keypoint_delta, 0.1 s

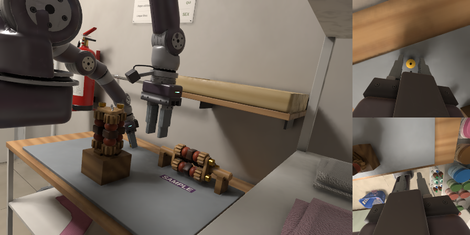R -29 153 587, 0 100 1, 78 0 -63, 31. L -162 374 1119, 31 94 14, 40 0 -92, 42. Base. Camera 405, 3 19 98, 99 -14 0

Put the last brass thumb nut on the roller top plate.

L500500500492499521509499480 B500500500
